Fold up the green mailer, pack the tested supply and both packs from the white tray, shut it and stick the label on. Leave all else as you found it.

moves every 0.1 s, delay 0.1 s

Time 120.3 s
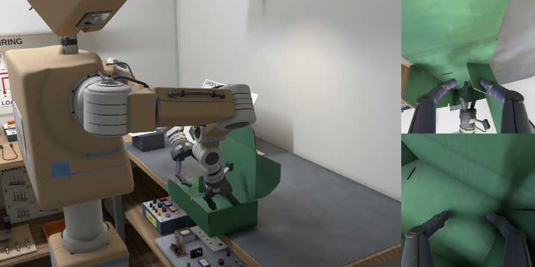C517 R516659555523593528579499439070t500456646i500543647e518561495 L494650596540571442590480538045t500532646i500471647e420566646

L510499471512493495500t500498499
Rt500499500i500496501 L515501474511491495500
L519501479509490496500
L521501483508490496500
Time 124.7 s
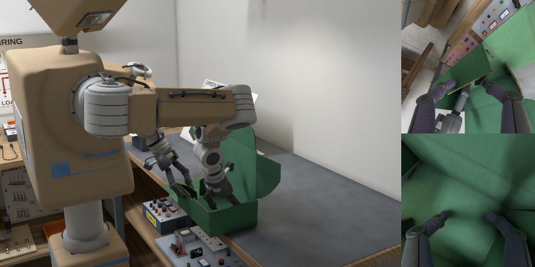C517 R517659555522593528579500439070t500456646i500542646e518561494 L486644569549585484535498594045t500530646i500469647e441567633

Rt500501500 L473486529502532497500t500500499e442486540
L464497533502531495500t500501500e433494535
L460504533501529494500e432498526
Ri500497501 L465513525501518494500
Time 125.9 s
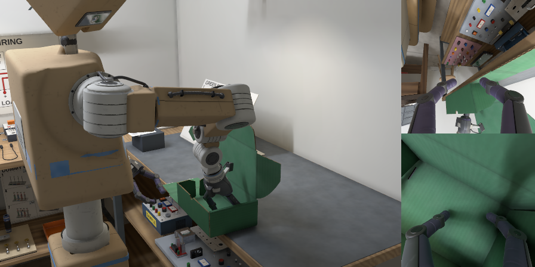C517 R517659555523593528579499439070t500457646i500543647e518561494 L460660587574565480542480589044t500530646i500470647e385587643

L509519490495484489500e505540465
L508512492497490494500
L504505495
L501501497499498499500
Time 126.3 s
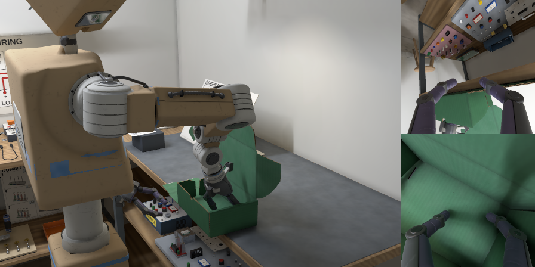C517 R517659555522593528579499439070t500456646i500543647e518561495 L464669584586551495516482597044t500530646i500470647e386605629

hold
hold
L504498501t500512500i500488500
L508498503t500516500i500484500
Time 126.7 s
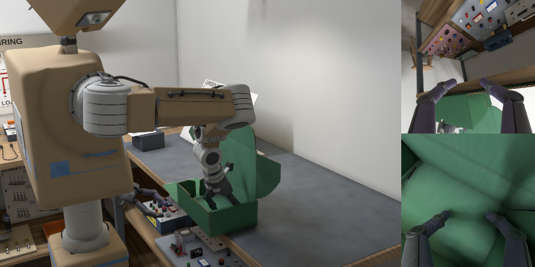C517 R517659555522593528579499439070t500457646i500543647e518561495 L464669584586550496515483597044t500530646i500470647e386605628

L513498505500501500500
L514497507
L511491507501504501500
L504485506503508503500
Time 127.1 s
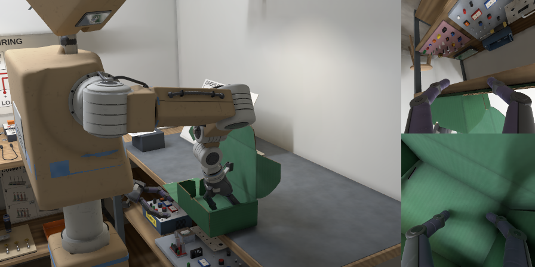C517 R517659555522593528579499439070t500457646i500543647e518561495 L469669587586550495515483597073t500545646i500456647e388604630

L499480505505514505500
L496478504507520506500
L494477503508523507500
L494475503508524508500t500502500
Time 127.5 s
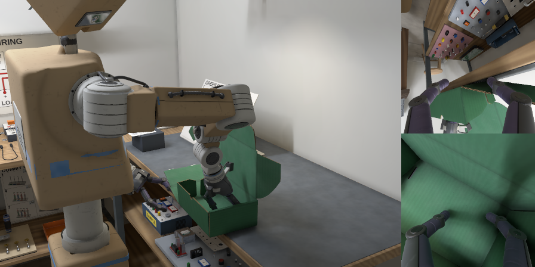C517 R517659555523593528579499439070t500457646i500543647e518561495 L469662589581556483535478591074t500545646i500454647e388592640

L496473505508524508500
L498472506507523507500
L500473504506520507500
L504471503507520507500e515469509
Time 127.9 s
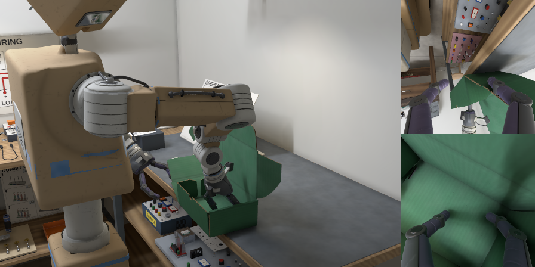C517 R517659555523593528579499439070t500457646i500543647e518561495 L467652591566567465565474572076t500546646i500454647e388574649

Rt500500499 L507471502507520507500e523472506
L509472499506519507500e527475504
L511473496506518506500e532477501
L513474494507518506500
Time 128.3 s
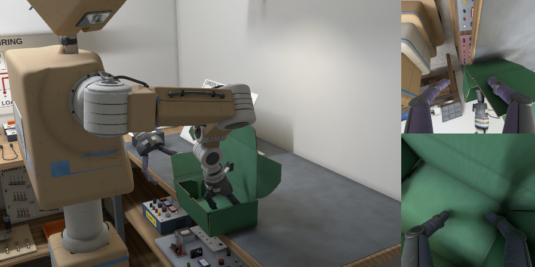C517 R517659555523593528579499439070t500456646i500543646e518561495 L469641592548576456584475548076t500546646i500454647e395562652

Rt500500501 L515476492507518506500
L514478489507517505500t500500501
L512483484508513500500
Rt500500501 L509491481509508494500
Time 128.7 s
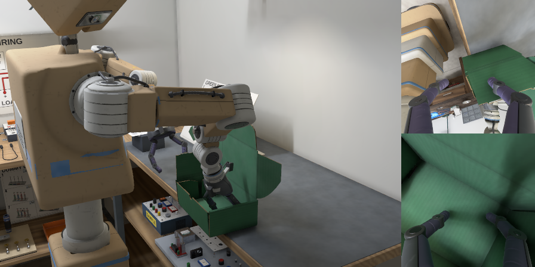C517 R517659555523593528579499439070t500456646i500543647e518561495 L475631590530583454595479523076t500546646i500454647e411553651

L503500478511504489500
L499505477511501486500
L497509477510498484500t500500499
L498511478508495483500
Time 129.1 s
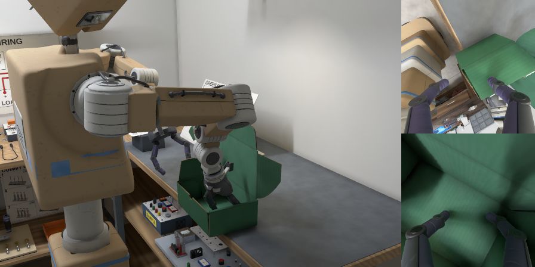C517 R517659555523593528579499439070t500457646i500543647e518561495 L477631582539585465592463512076t500547647i500454647e419553648

L500513480505493484500
Ri500497501 L503515483504490487500
L508515488504488493500t500499500
L513512491503489500500t500498500
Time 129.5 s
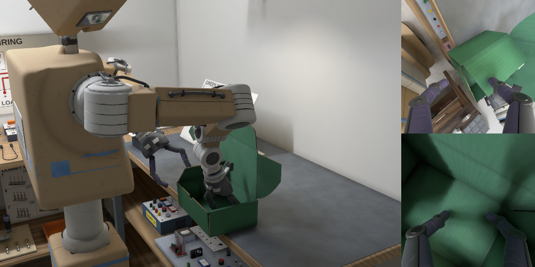C517 R517659555523593528579499439070t500457646i500543647e518561495 L479636574560577478580442517077t500548646i500454647e423567644

L518510495503491508500
L521509499504492515500
Ri500498500 L520509503505495521500
Ri500498500 L515509504505501523500
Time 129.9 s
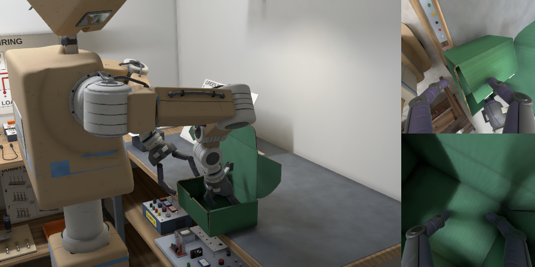C517 R517659555523593528579499439070t500457646i500543647e518561495 L486641573555583489582448525075t500546646i500454647e442564632

Rt500500499 L508509505505508524500
L503509506505514523500t500500501
L500508508508518520500e517487478
Rt500501500 L497506508511519515500t500500501
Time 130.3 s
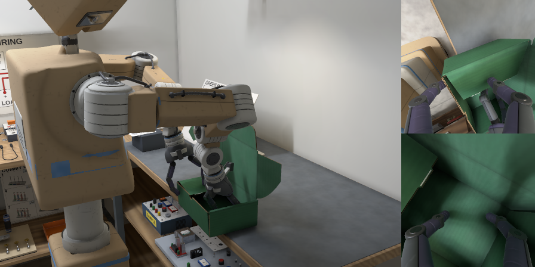C517 R517659555523593529579499439070t500456646i500543646e518561495 L489646575524597492596477513075t500546646i500454647e450557624

L495505508515521509500
Rt500501501 L495505508516522504500i500502500
Ri500499502 L497504511517524501500t500492499i500510499
L500504511517524500500t500485498i500519498
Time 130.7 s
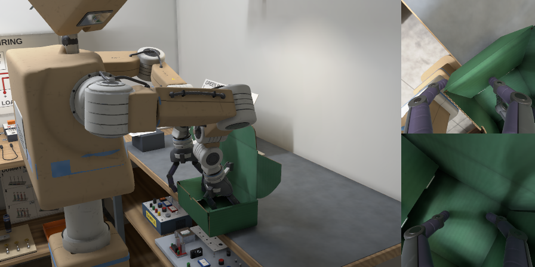C517 R517659555523593528579499439070t500456645i500543646e518561495 L488649579509599507598493479078t500548647i500453647e457553614

L503504512516525498500t500481498i500524497
L505503514515525496500t500501500i500493501
L505502514513525494500t500507500
L505503512511524492500t500511500
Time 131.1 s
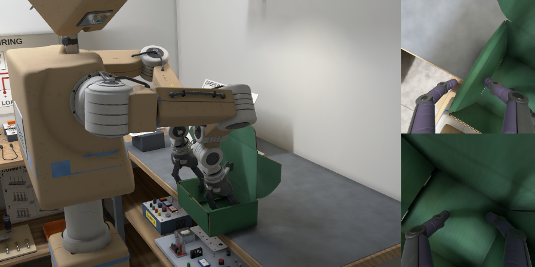C517 R517659555523593529579499439070t500456646i500542647e518561495 L490650585517595525583500444049t500537646i500472645e461552606

L507505509511521489500t500507500
Rt500501500 L510506507511518485500
L512507505510516483500e500519497
L513507504510516483500t500498501e496528504
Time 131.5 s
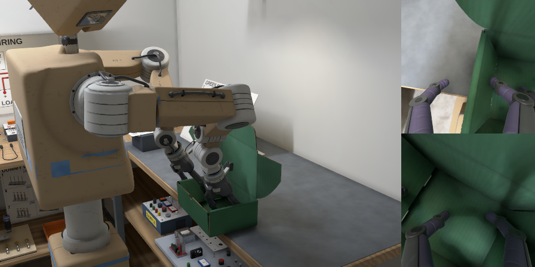C517 R517659555523593528579499439070t500456646i500543647e518561495 L494652589541586531561500421079t500550646i500455647e461554604

L509505504508512487500t500497501e493527510
L506504503506508490500t500496501e493522509
L503502502503504494500t500495500
Ri500499500 L500500500t500495500
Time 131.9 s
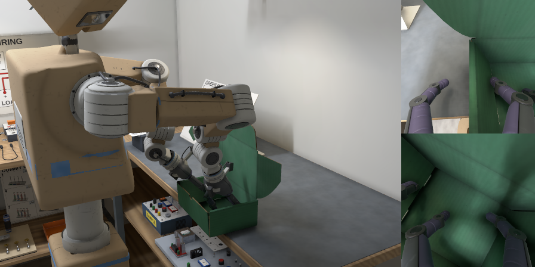C517 R517659555523593528579499439070t500457646i500543647e518561495 L499655591562572531545500411079t500550646i500455647e459564607

Lt500495500
Lt500495500
Ri500500501 Lt500500499i500509500
Lt500501500i500529500
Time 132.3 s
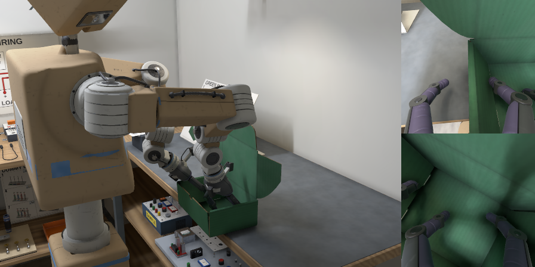C517 R517659555523593529579500439070t500456646i500543646e518561495 L499655591564571531544500410077t500548646i500455647e459565607

Lt500494500
Lt500477500i500527498
Li500521496
Lt500482500i500515497
